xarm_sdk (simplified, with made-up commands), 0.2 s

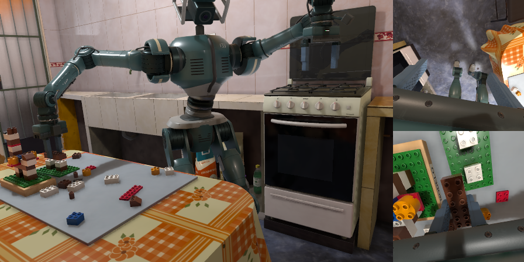R 66 -649 102, 1 0 -100, -60 80 -1, 30. L 515 213 373, 0 0 -100, 0 -100 0, 110. Base. Camera 1267 -522 411, -91 35 -23, 37 93 -6
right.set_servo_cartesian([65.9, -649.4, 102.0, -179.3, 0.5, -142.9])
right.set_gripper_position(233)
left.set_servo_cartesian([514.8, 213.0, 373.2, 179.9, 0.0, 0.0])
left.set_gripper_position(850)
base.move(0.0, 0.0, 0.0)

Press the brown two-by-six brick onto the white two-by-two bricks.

right.set_servo_cartesian([19.5, -655.4, 101.9, -179.3, 0.5, -141.9])
right.set_gripper_position(0)
left.set_servo_cartesian([514.9, 212.9, 373.5, 179.9, 0.0, 0.0])
